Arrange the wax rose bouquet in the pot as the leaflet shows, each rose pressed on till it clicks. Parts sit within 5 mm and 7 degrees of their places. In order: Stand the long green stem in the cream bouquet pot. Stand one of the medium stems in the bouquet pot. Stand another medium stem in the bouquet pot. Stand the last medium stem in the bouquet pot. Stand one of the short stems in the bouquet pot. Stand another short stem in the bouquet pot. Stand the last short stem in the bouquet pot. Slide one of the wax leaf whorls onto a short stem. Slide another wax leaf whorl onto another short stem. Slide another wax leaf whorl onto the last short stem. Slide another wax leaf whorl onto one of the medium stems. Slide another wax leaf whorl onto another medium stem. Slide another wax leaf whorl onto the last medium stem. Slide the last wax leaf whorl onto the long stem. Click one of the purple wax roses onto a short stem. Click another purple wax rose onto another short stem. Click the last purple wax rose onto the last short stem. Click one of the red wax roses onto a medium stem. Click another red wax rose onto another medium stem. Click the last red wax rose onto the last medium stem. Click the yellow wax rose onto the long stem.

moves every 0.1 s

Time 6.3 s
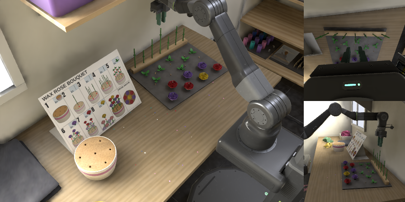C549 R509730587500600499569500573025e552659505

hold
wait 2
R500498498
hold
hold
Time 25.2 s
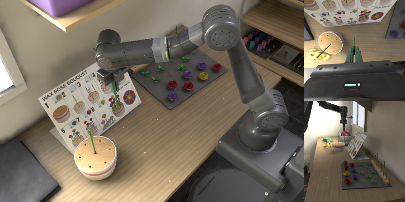C549 R461718453500600501569499573005e547630437

R490507448
R490507448
R490506448
R490507447
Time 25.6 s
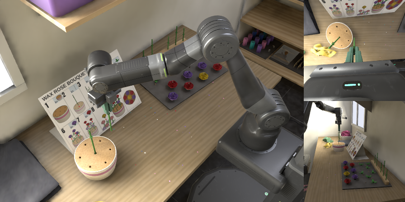C549 R456722431500600501569499572005e544632427

R489507447
R489507447
R489507449
R487506456
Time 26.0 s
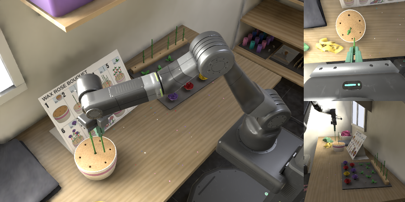C549 R451725408500600501569499573005e539637417

R483506467
R475507487
R466507506
R460509519
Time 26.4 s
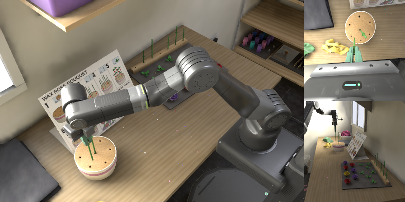C549 R438728404500600500569500572005e530647412

R459510523
R467509519
R478506513
R490503507
